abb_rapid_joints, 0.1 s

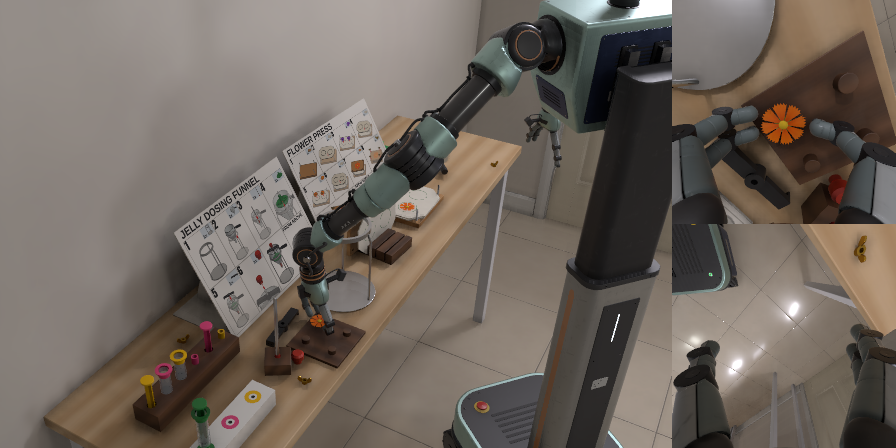R joints 18 -3 73 -5 -88 3, 527 -226 111, 5 -5 -100, 100 -3 5, 126, tips 0 -81 142, 12 79 144, -12 79 144. L joints -29 52 40 98 -49 -58, 82 674 18, 2 -12 -99, -99 -13 0, 51, tips 0 35 132, 12 -34 133, -12 -34 133. Torso joints 914. Base. Camera -1221 1106 1229, 78 -28 -56, -33 -94 1
T_ROB_R: MoveAbsJ [18.0,-2.7,73.1,-5.2,-88.3,2.6], vmax, fine, tool0;
T_ROB_R: g_MoveTo 126.1;
T_ROB_R: Set_thumb [0.0,-81.1,142.1];
T_ROB_R: Set_index [11.5,78.8,143.9];
T_ROB_R: Set_middle [-11.5,78.6,144.1];
T_ROB_L: MoveAbsJ [-29.4,52.4,39.6,98.5,-49.3,-58.4], vmax, fine, tool0;
T_ROB_L: g_MoveTo 51.5;
T_ROB_L: Set_thumb [0.0,34.9,131.9];
T_ROB_L: Set_index [11.5,-33.8,133.3];
T_ROB_L: Set_middle [-11.5,-33.6,132.8];
Set_torso [914.2];
Set_base [0.0,0.0,0.0];

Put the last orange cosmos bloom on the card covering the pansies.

T_ROB_R: MoveAbsJ [18.1,-2.7,73.0,-5.2,-88.2,2.6], vmax, fine, tool0;
T_ROB_R: Set_thumb [0.0,-81.3,141.7];
T_ROB_R: Set_index [11.5,78.9,143.7];
T_ROB_R: Set_middle [-11.5,79.0,143.9];
T_ROB_L: MoveAbsJ [-29.4,52.5,39.6,98.5,-49.2,-58.3], vmax, fine, tool0;
T_ROB_L: g_MoveTo 40.6;
T_ROB_L: Set_thumb [0.0,29.0,128.9];
T_ROB_L: Set_index [11.5,-28.9,130.4];
T_ROB_L: Set_middle [-11.5,-28.7,129.9];
